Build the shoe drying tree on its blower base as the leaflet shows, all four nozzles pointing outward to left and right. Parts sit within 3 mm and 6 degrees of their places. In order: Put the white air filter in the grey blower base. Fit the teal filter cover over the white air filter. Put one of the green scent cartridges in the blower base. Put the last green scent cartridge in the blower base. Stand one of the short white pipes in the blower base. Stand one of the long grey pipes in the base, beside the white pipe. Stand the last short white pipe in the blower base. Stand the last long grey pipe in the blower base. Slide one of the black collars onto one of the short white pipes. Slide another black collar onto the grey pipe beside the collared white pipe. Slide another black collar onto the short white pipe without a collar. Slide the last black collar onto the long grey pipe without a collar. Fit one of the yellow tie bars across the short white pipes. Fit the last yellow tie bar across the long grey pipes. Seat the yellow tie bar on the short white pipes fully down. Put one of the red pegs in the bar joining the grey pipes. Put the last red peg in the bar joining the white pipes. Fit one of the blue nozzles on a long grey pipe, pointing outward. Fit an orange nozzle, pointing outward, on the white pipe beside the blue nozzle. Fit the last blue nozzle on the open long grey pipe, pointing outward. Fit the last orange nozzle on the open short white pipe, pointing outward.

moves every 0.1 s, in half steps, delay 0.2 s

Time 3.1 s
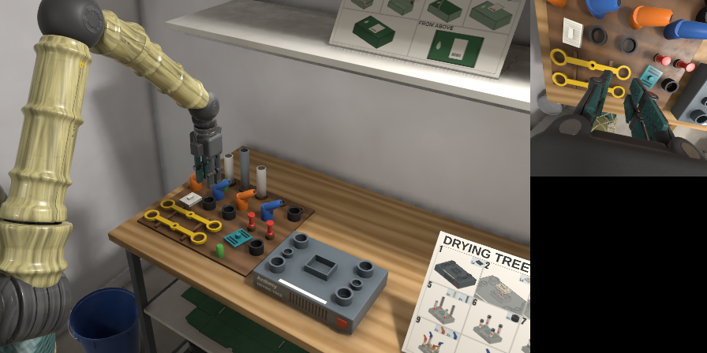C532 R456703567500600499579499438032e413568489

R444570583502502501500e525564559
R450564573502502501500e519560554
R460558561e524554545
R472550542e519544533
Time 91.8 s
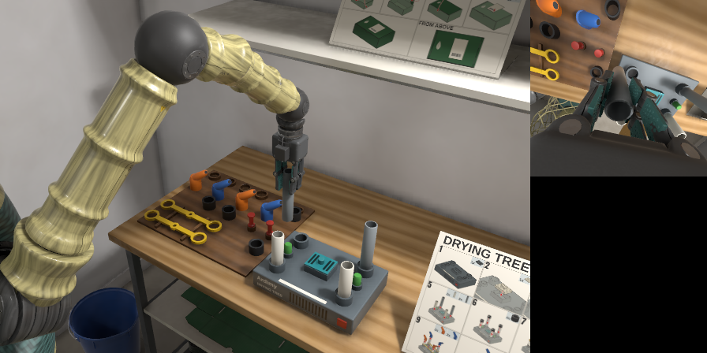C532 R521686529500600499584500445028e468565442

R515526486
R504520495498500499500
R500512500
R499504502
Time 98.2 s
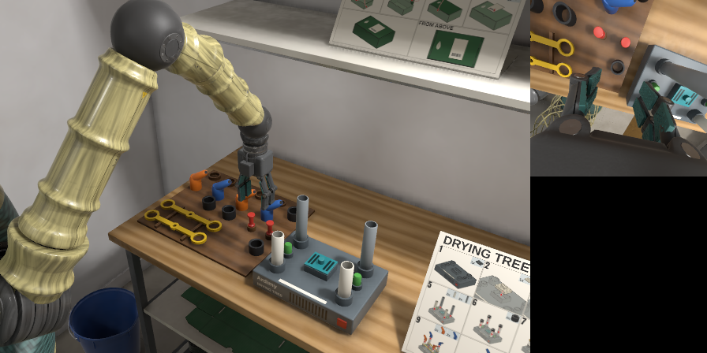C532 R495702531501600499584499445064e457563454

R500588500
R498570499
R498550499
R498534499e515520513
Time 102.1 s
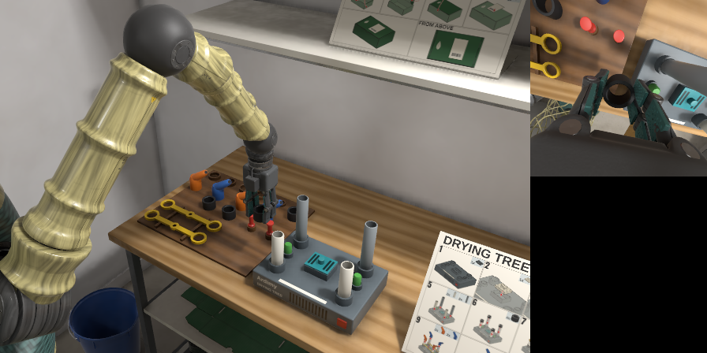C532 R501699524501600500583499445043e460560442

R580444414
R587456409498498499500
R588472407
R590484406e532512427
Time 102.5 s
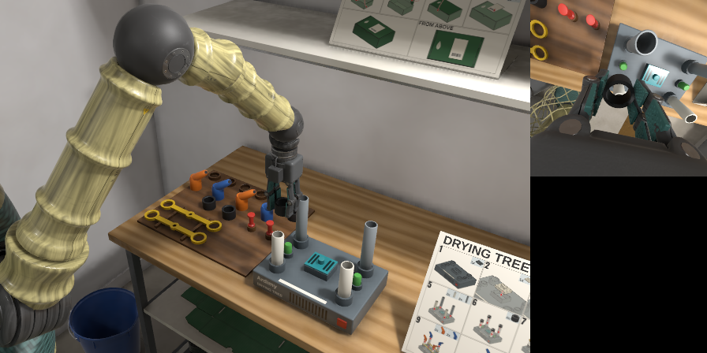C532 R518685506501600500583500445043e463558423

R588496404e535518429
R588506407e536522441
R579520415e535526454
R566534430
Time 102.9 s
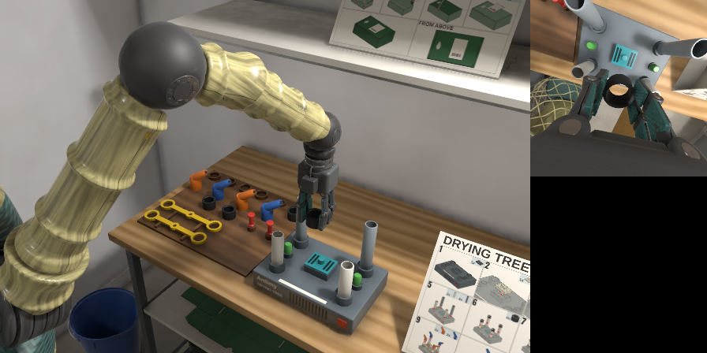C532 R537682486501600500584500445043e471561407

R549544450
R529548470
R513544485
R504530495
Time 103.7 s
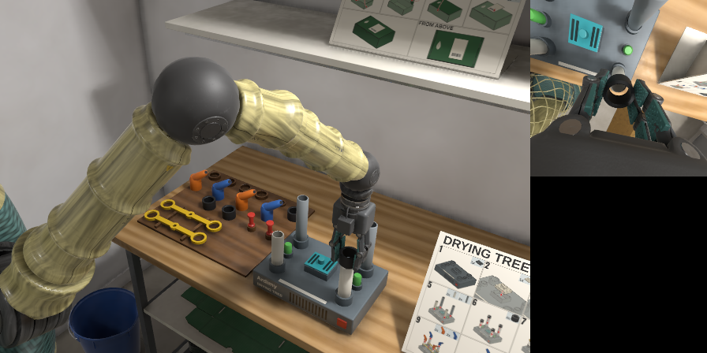C532 R551695471501600500584499445043e479568403

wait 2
R499500502
R499504502
R499508502
R499510502
R498508499
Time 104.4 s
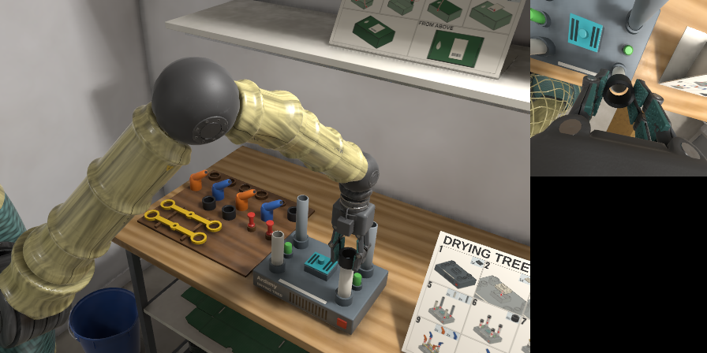C532 R551696471501600500584499445043e480569404

R498508499
R497508500
R499508502
R499506502
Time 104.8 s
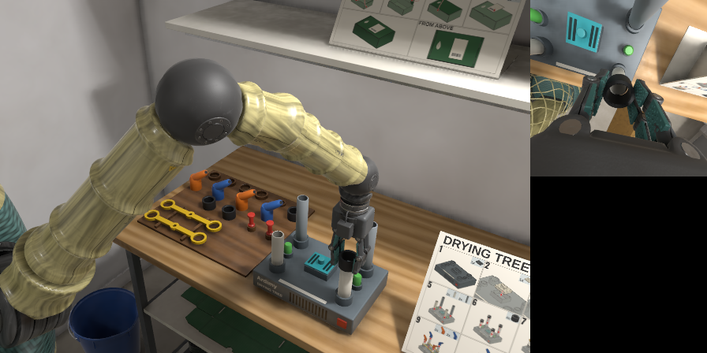C532 R551698471501600500584499445043e481569405

hold
hold
hold
R500510500
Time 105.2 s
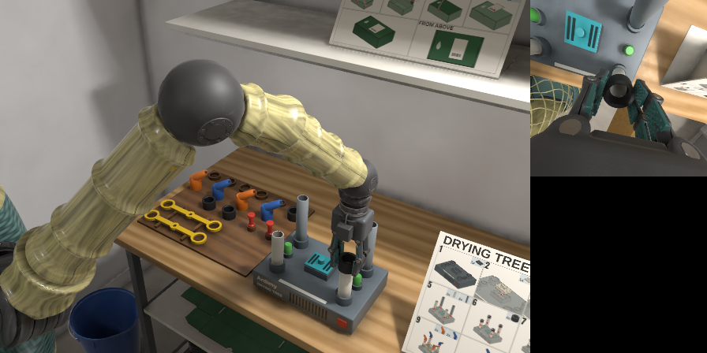C532 R551699471501600500584499445043e481570405

R500524500
R498548499
R498568499e531528513
R500572500
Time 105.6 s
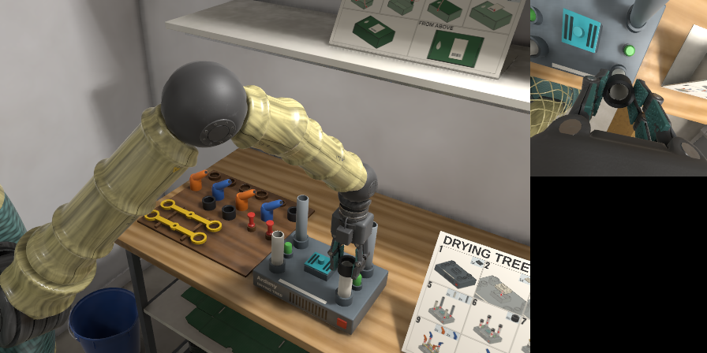C532 R551705471501600499584499445043e483572407

R500564500
R497542500
R497524500
R497510500
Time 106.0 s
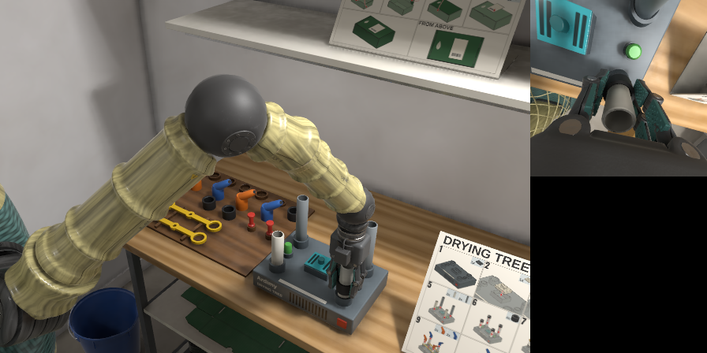C532 R551719471501600499584499445043e489577410

hold
hold
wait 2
R500502500500502500521
hold
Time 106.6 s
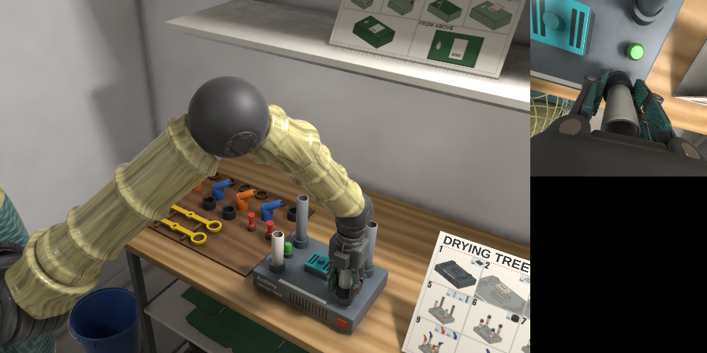C532 R551720471501600500584499445043e489578411

hold
hold
R497492500
R497482500
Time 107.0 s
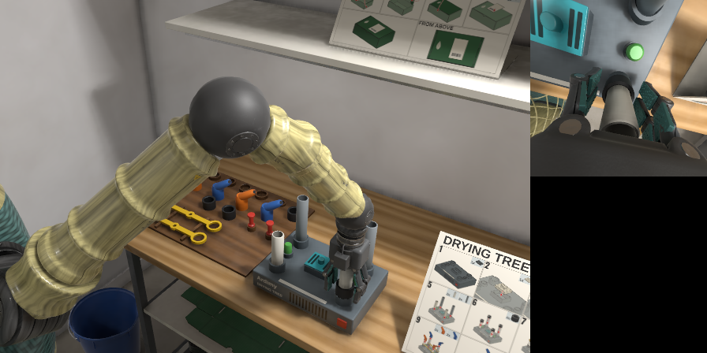C532 R551720471501600500583499445064e490578411

R499462502
R499440502
R499418502
R499400507499500502500e465468473
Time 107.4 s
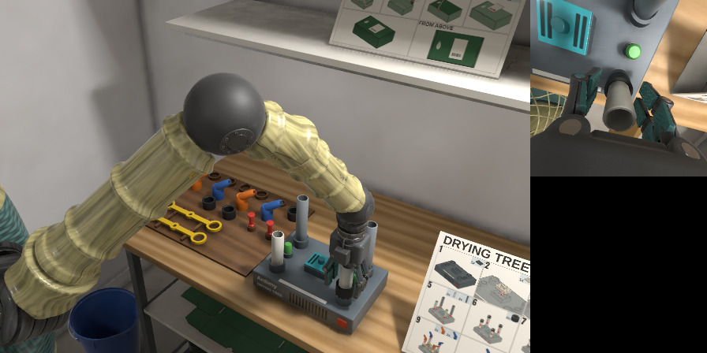C532 R551713471501600500583499445064e486574409

R500396521497506503500e465470488
R503408539497514503500e470476519
R505424565495522503500e477482554
R504440590492530506500
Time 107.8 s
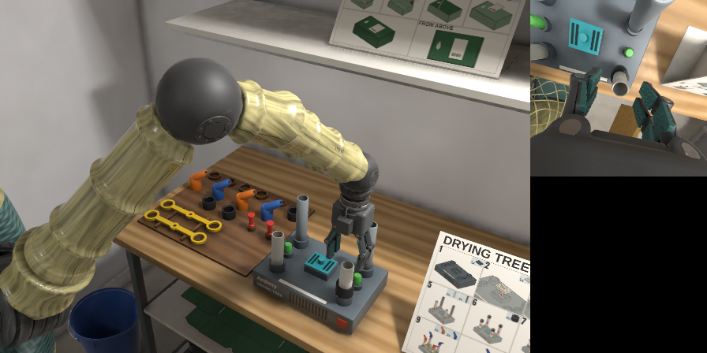C532 R551692475500600499580500441064e479568407

R499456613492536509500
R496476626492542509500
R491492632492546509500
R484506634494546510500
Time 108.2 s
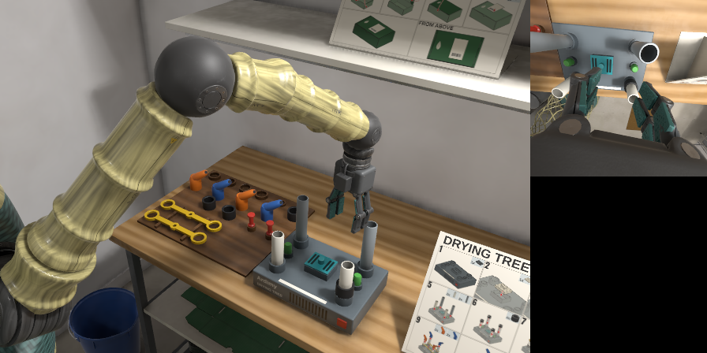C532 R551682498493600494562499421064e477569430

R478518632496546510500
R473528625496544510500e506552600
R468536623498544511500e506556590
R465544620499544510500e505558586
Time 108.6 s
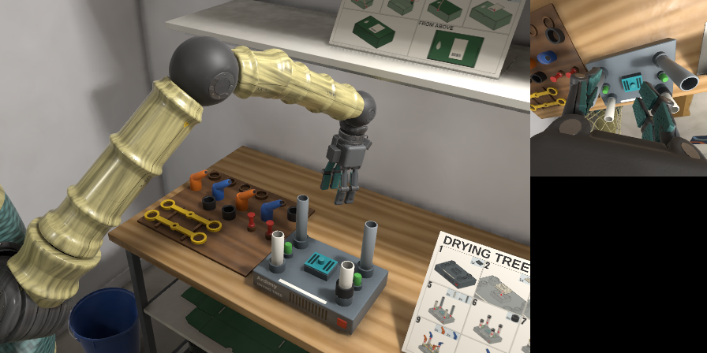C532 R547685527483598493532499405064e477579456

R460552616499542510500
R457560611501542511500
R456572602502538510500
R457582592503536508500
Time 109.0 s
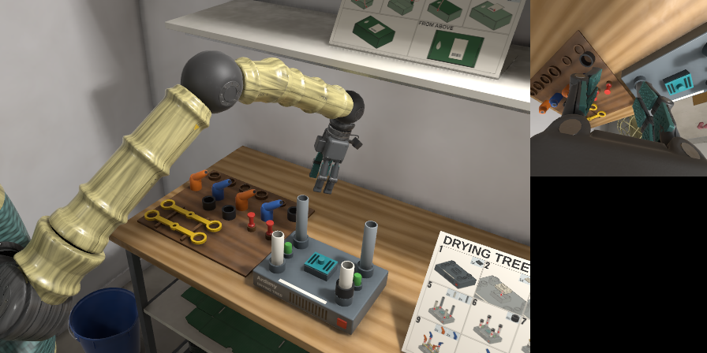C532 R538696553474597499500499400064e477592474

R461588575503530508500
R471590552503520505500
R485584527503512503500
R495572509503506500500
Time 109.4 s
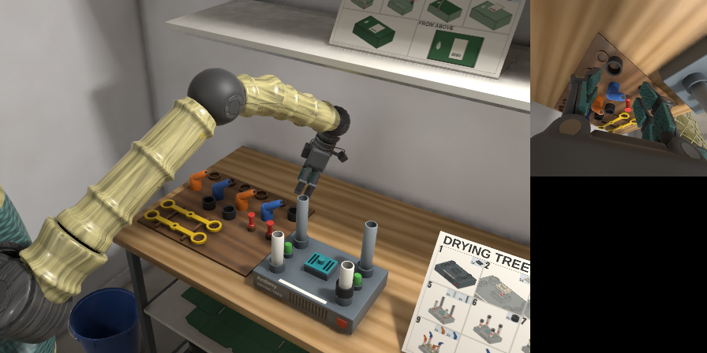C532 R530714570469595506479499402064e477605486

R500554500
R501534498
R498518499
hold
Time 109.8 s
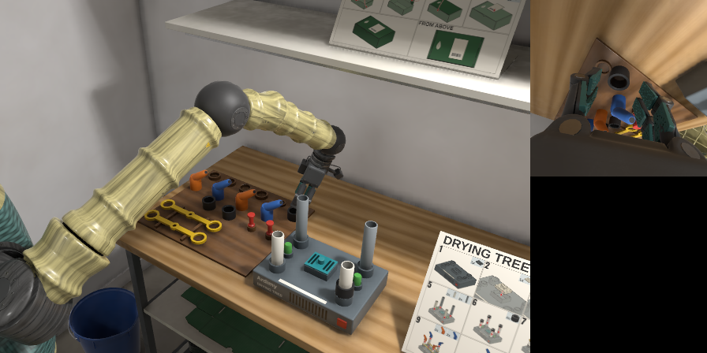C532 R530727571469595507477500403064e479611489

hold
hold
hold
hold
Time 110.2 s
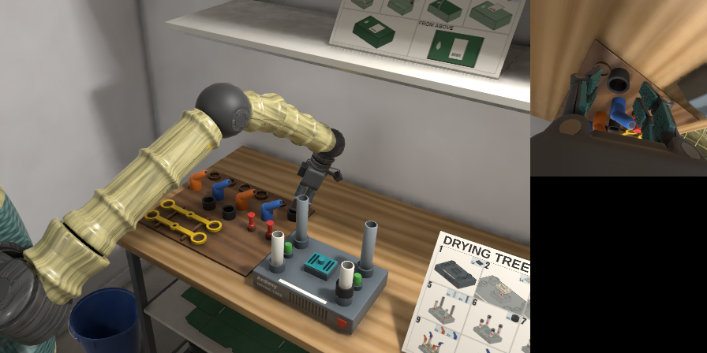C532 R529727571469595508477500403064e479611489

R500508500
R498520499
R498536499498500499500
R498544499
R498536499
R500522500
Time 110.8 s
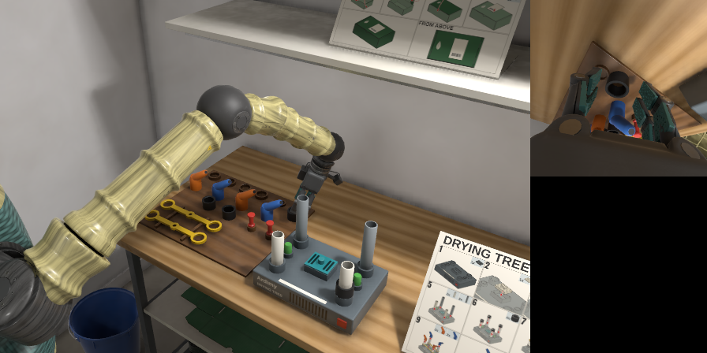C532 R529733571469595507477500403064e480615490

hold
hold
hold
R498500499
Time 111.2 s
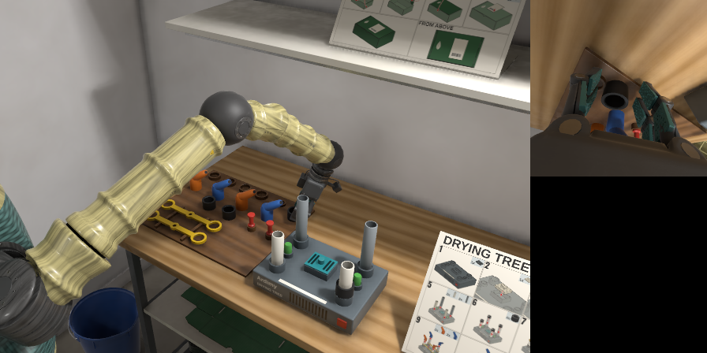C532 R529737571469595507477500403064e481617491

hold
hold
hold
R499500502500500500474
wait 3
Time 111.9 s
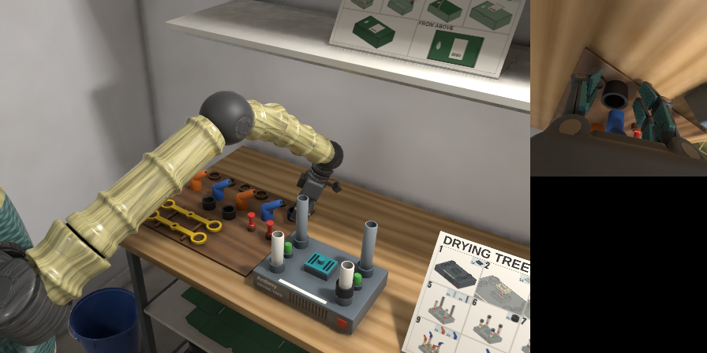C532 R529737571469595507477500403050e481617491

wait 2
R500492500500500500490
R500484500
R501466496
R502444491
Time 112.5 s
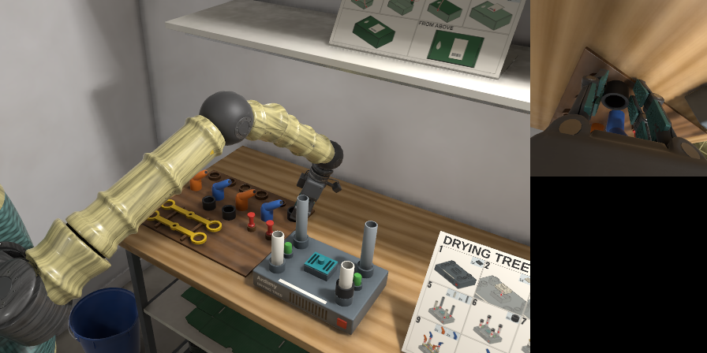C532 R530737571469595507477500403044e480616491

R510422479
R520408462
R533400444
R542402430
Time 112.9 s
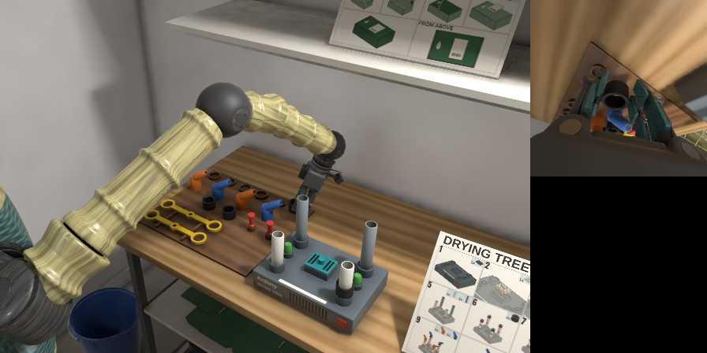C532 R531724567470595507477500403044e479606485

R547408422499498502500
R551416414
R552422410
R552426407
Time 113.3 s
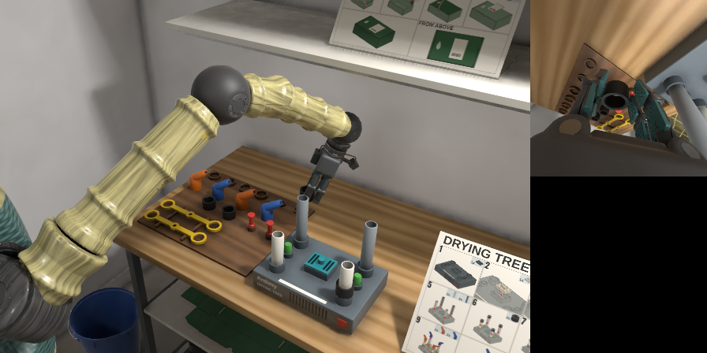C532 R540703552469595507477500403044e481594471

R553430406
R556436403
R558442399
R561446396
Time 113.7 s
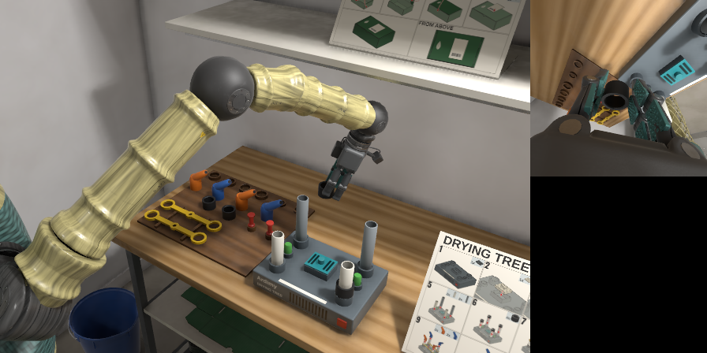C532 R552687532469595507477500403044e483586456

R559456398
R556468405
R548482417
R539498431
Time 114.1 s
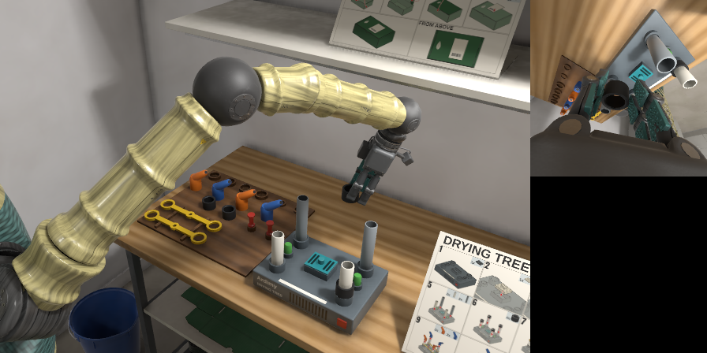C532 R565677509469595507477500403044e487583443

R528514450
R518528470
R509530487
R501526496
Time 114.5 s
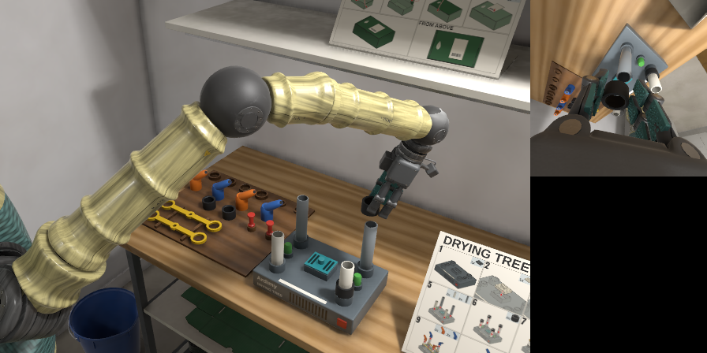C532 R573678496469595507477499403044e491585437

R497514500
hold
hold
hold
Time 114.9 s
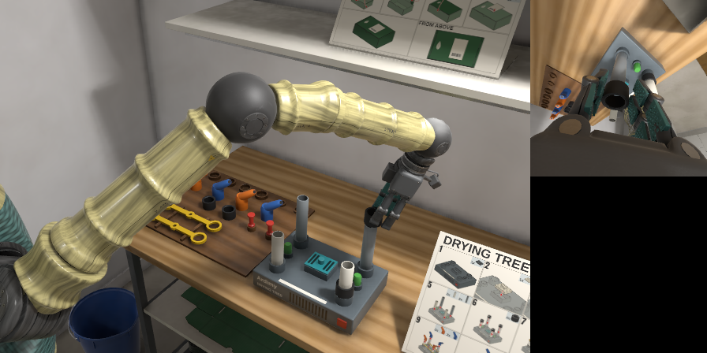C532 R573683495469595506477499403044e492586437

R497500500
hold
hold
hold
R499500502
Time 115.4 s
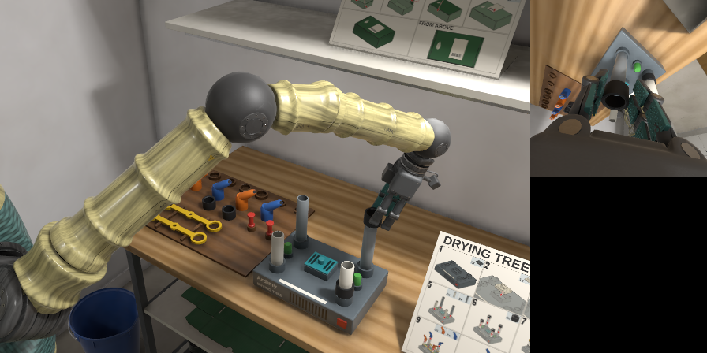C532 R573683495469595507477499403044e492586437

R496504502501500498500
R494508500
R494508500
R497508500
R499508502
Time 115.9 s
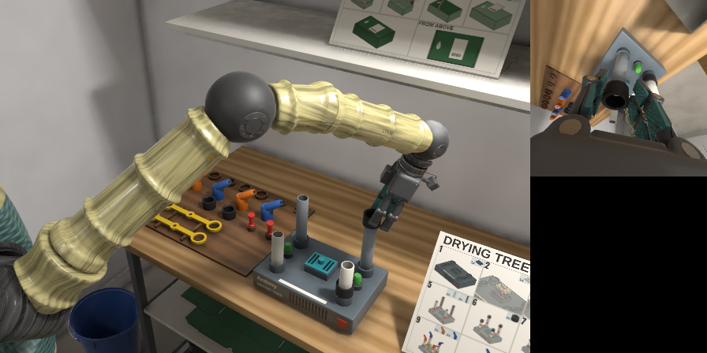C532 R573684495470595507477500403044e492586437

R500508500
R500506500
R497504500
hold
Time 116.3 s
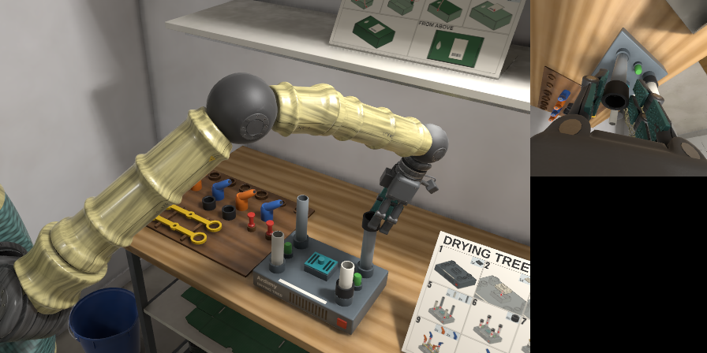C532 R573687495469595507477500403044e492587437

hold
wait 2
R500506500
R500518500
R498536499e514516496
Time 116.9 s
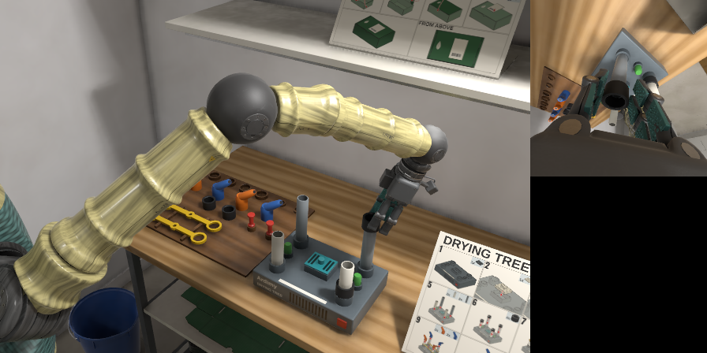C532 R573687495470595507477500403044e493587437

R498552499
R498566499
R498574499
R498576499
